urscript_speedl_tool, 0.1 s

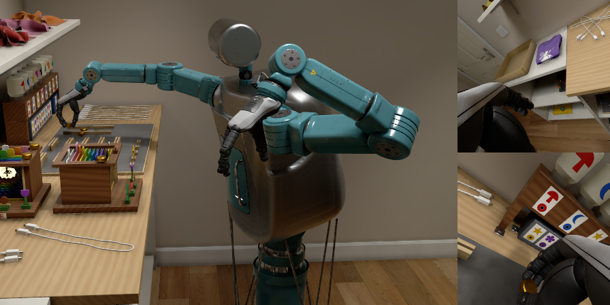R -589 575 2211, 0 100 0, -97 0 25, 16, tips 15 31 124, 24 61 126, 6 63 126. L 34 392 1200, 0 100 0, 73 0 69, 96, tips 15 12 123, 21 -106 124, 4 -106 125. Base. Camera 638, 0 30 96, 100 -1 0

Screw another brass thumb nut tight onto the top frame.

speedl(in_tool([0.115, -0.076, -0.030, 0.00, 0.00, -0.05]), a=5) # right
rq_move(251) # right
set_thumb([0.000, 0.000, 0.000]) # right
set_index([0.000, 0.000, 0.000]) # right
set_middle([0.000, 0.000, 0.000]) # right
speedl(in_tool([0.000, 0.000, 0.000, 0.00, 0.00, 0.00]), a=5) # left
rq_move(0) # left
set_thumb([0.000, 0.000, 0.000]) # left
set_index([0.000, 0.000, 0.000]) # left
set_middle([0.000, 0.000, 0.000]) # left
set_base([0.000, 0.000, 0.00])
